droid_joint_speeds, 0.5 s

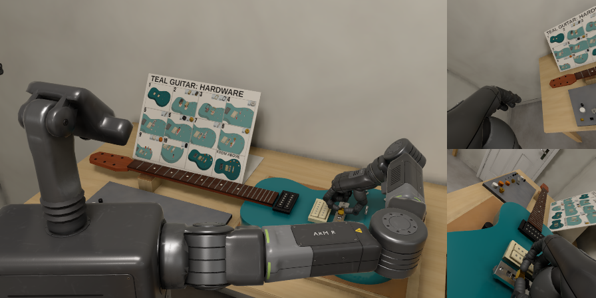R joints 61 87 -55 69 130 -87 -86, 391 -545 78, 4 9 -99, 39 92 10, 3, tips 18 34 106, 19 58 108, 7 45 62, -10 42 56, -22 42 51. L joints 137 51 -67 94 95 -116 46, 389 268 461, 1 -1 -100, -100 0 -1, 96, tips 15 12 123, 21 -106 124, 4 -106 125, -13 -107 122, -28 -104 102. Torso joints 228. Base. Camera -529 -263 817, 86 2 -51, 1 -100 -2

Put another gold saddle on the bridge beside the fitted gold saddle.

[-0.05, 0.08, -0.03, 0.09, 0.08, 0.15, 0.00, 1.00, 0.000, 0.000, 0.000, 0.000, 0.000, 0.000, 0.000, 0.000, 0.000, 0.000, 0.000, 0.000, 0.000, 0.000, 0.000, 0.00, 0.00, 0.00, 0.00, 0.00, 0.00, 0.00, 0.00, 0.000, 0.000, 0.000, 0.000, 0.000, 0.000, 0.000, 0.000, 0.000, 0.000, 0.000, 0.000, 0.000, 0.000, 0.000, 0.000, 0.000, 0.000, 0.000]
